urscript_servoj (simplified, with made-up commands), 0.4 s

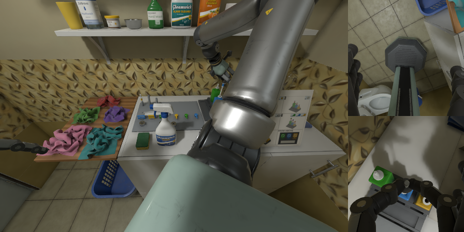R joints 9 137 -45 97 -75 7 -75, 158 -807 1095, -38 -53 -76, -87 48 10, 2, tips 0 -10 144, 23 78 145, 0 10 146, -23 78 145. L joints 143 10 -117 96 -69 50 -98, 485 29 1132, 0 0 -100, 0 -100 0, 126, tips 0 76 145, 23 -74 147, 0 -74 147, -23 -74 147. Torso joints 674. Base. Head -61 42. Camera 94 -75 1407, 36 -64 -68, -87 -49 0
right: servoj([0.1655, 2.3928, -0.7800, 1.6850, -1.3006, 0.1143, -1.3101])
right: rq_move(252)
right: set_thumb([0.000, -0.010, 0.144])
right: set_index([0.023, 0.078, 0.145])
right: set_middle([0.000, 0.010, 0.146])
right: set_ring([-0.023, 0.078, 0.145])
left: servoj([2.4914, 0.1778, -2.0455, 1.6719, -1.2062, 0.8694, -1.7067])
left: rq_move(0)
left: set_thumb([0.000, 0.076, 0.145])
left: set_index([0.023, -0.074, 0.147])
left: set_middle([0.000, -0.074, 0.147])
left: set_ring([-0.023, -0.074, 0.147])
set_torso([0.674])
set_base([0.000, 0.000, 0.0000])
set_head([-1.0562, 0.7408])

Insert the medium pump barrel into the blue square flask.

right: servoj([0.1645, 2.3855, -0.7820, 1.6890, -1.2972, 0.1069, -1.3018])
right: rq_move(255)
right: set_thumb([0.000, 0.005, 0.137])
right: set_index([0.023, 0.079, 0.145])
right: set_middle([0.000, -0.014, 0.134])
set_base([0.000, 0.000, -0.0003])
